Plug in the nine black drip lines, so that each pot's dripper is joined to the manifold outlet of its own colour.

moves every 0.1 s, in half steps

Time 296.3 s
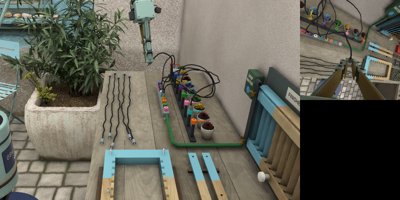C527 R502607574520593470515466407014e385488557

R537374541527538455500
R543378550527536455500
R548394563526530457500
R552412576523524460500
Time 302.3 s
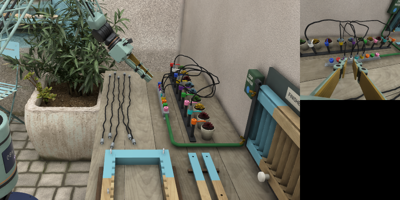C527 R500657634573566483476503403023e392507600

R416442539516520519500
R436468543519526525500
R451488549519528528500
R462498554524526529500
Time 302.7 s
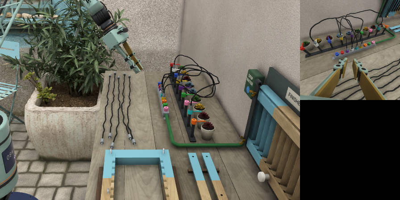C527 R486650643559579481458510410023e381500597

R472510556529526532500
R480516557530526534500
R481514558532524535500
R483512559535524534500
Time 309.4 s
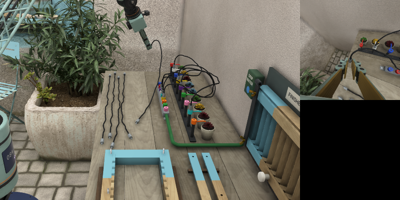C527 R503634703539583539534527410014e394507599

R551452528474468457500
R552478524477480467500
R553508518483494476500
R552540510489512485500
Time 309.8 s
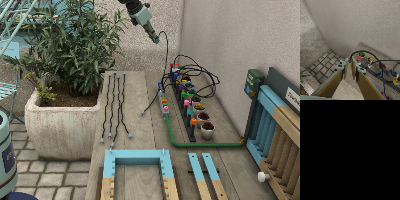C527 R514628708552579533553501415014e395511605

R547560499492526487500
R543566491495534489500
R539562490500538490500
R536554491504540491500
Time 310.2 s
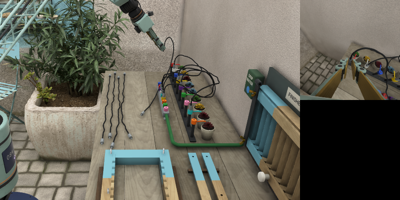C527 R523640707562577519534496406014e399521615

R539554493507540490500
R549560493508538489500
R551556494507528490500
R544542497504516491500
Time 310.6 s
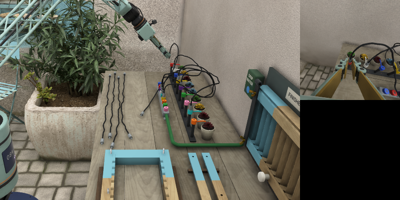C527 R533651707569572506510499400014e405533624

R528522498
R511514498501502498500
R502506497
hold
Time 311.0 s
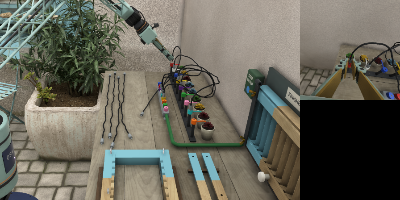C527 R536653707571570505507500400014e407537626

hold
hold
hold
hold
R500504500
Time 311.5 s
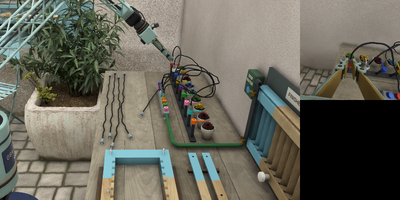C527 R536654706571571505507500400014e407537626

R499508502
R499512502
R498512499
R498514499
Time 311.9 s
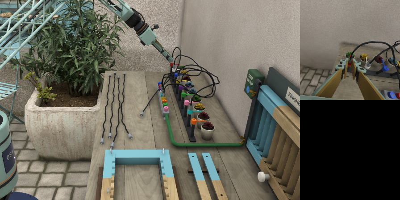C527 R536656706571570505507500400014e408538626

R500516500
R500518500
R500520500
R500526500
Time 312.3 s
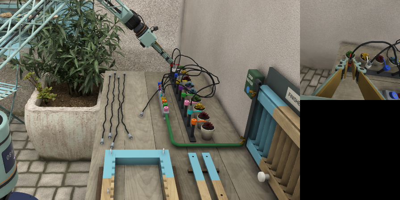C527 R536658706572570505507500400014e408539627

R501528498
R501526498
hold
hold
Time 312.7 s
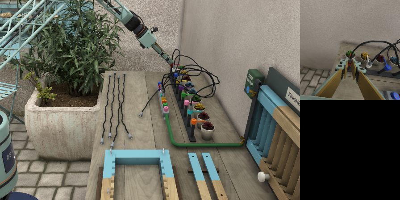C527 R536660707572569505507500400014e408539628

R500510500
R500500500
R500498500
hold
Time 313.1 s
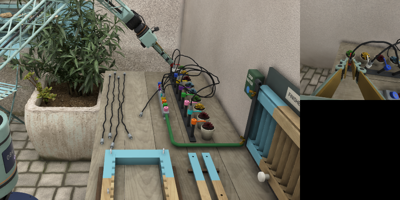C527 R536659707570571505507500400014e409540627

hold
R500498500500500500510
R500498500499500504509
hold
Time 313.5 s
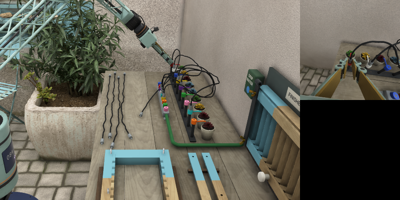C527 R536659707571571505507500400023e408539627

R500500500500500500500
hold
hold
hold
hold
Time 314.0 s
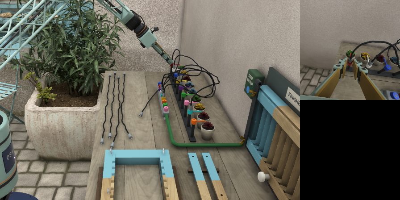C527 R536659707571571505507500400023e408539627

R485490497
R468476497499498502500
R443454497499496502500
R425442496496494502500
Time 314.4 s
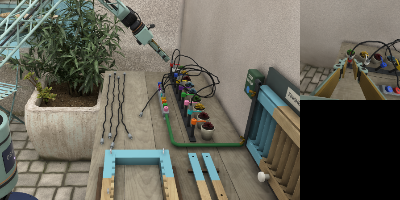C527 R528653706571571506510499400023e404533625

R406426495494492501500
R398416492489488502500
R394414491479484502500
R394414491472480502500
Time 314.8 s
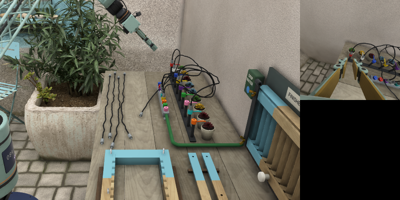C527 R506636705571571507521490403023e388517618

R393420486468478504500
R395424472463478503500
R408438447459478506500
R423454421456480511500
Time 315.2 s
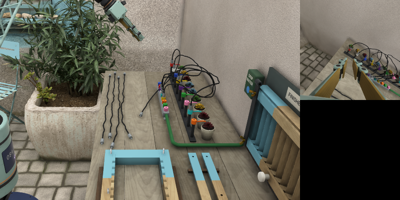C527 R486621697569572501537466414023e373504610

R448472390451484514500
R464488374447486519500
R479500363445486522500
R487504359444488527500
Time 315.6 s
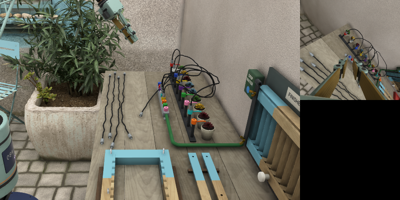C527 R478618670561577483553444436023e368496600

R491510359446488531500
R495514362447488536500
R496516360451490539500
R496520363456492542500
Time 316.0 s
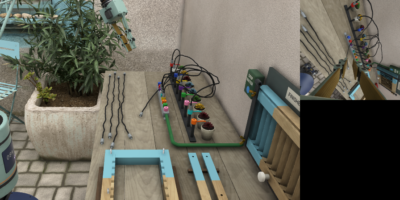C527 R477621641545581462573442463023e372495594

R496528360458492546500
R498534364461492548500
R497552373464494551500
R496568380468496553533
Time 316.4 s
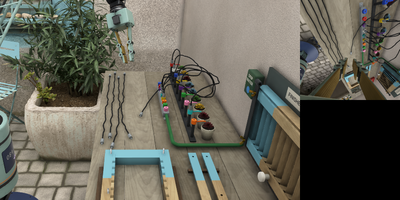C527 R476629613520581445591464480023e383498591

R498592403470498553500
R497606424474498550500
R497608452477498543500
R499596470484498533500
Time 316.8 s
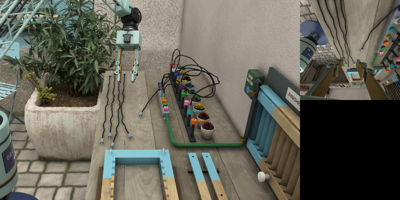C527 R475650599495574433599493486056e404513597

R498576489491498520500
R501550496493498510500
R498524499
R500508500
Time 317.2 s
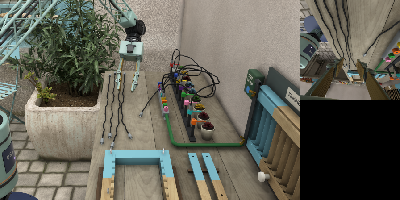C527 R475659598491570429599500487056e413523603

hold
hold
hold
R512506489502502501500
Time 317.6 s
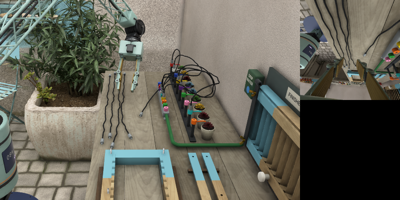C527 R475659598491571430599500487056e412522603

R527516475
R550530457500502500500
R566538444
R577546436501502498500
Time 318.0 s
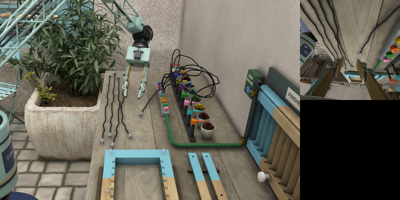C527 R486666588489571430599501485056e420527599

R573548439
R553542456500502497500
R532532476
R514518490500500497500
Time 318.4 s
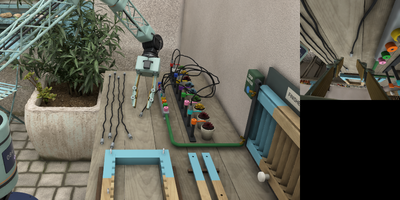C527 R496674580487571430598501482056e431535595

hold
hold
hold
hold
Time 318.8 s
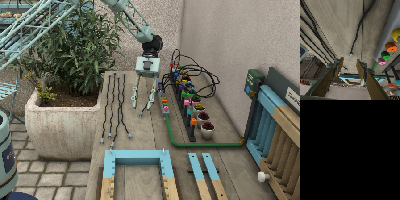C527 R496674580488571430598500483056e431535595

R500500500500498500466
R500502500
R500508500
R500514500
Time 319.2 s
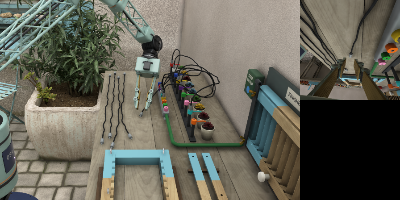C527 R496675580488571430599500483028e431535595

R500518500
R498518499
R498518499
R500516500
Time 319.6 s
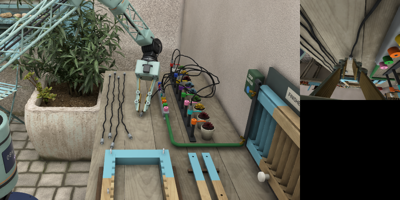C527 R496679580488571430599500483022e432537596

R502514501
R500514500
R500512500
R500510500
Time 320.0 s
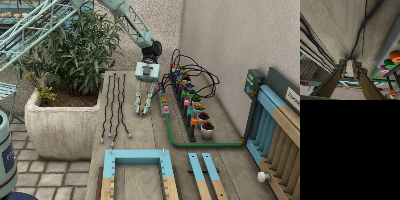C527 R496682580488571430599500483022e434539596

hold
hold
R499502502500500500490
R499502502500500500490
R500502500500500500490
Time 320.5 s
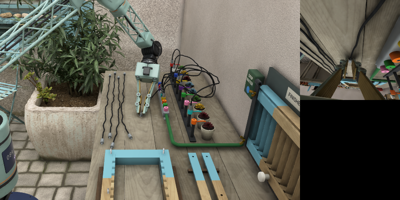C527 R496682580488570430599500483015e434540597

R500502500502500501492
R500502500502500501493
R500502500501500498493
hold
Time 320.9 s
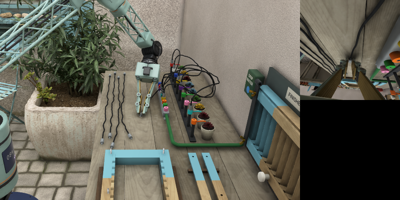C527 R496682580488571430599500483014e434539596

hold
hold
hold
R500484500502502497500
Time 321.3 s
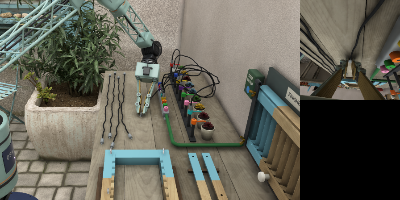C527 R496682580488571430599500483014e434539596

R500464500505504493500
R500438503509514487500
R504420505513528478500
R507400507517542468500
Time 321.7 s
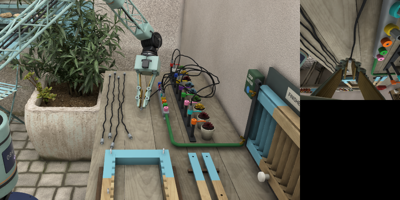C527 R497671581489576435596491473014e428530591

R509388509520552461500
R510378514520556458500
R512372518519556455500
R513368519521554453500
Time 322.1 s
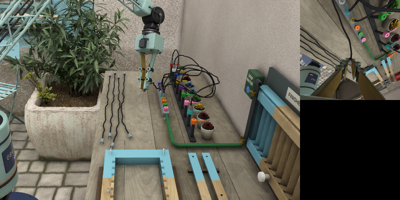C527 R499645584493587451571470437014e414512578

R515364520521552453500
R519364525521550453500
R521364529521550453500
R521366532522548455500
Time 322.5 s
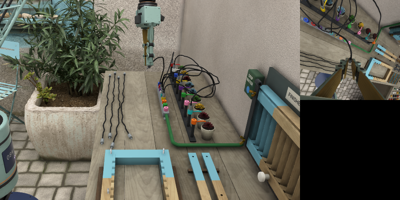C527 R502616589508593465530464412014e396497568

R525368537524546456500
R529370545526542457500
R535378554524538456500
R542396569523532457500
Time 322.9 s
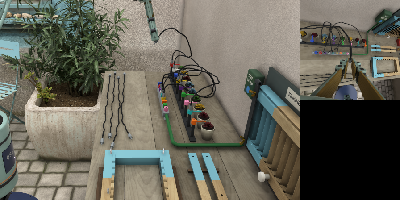C527 R508589598528593476490478403014e382488563

R544422583519526459500
R539466586514518466500
R529510584508512471500
R509560567501508478500
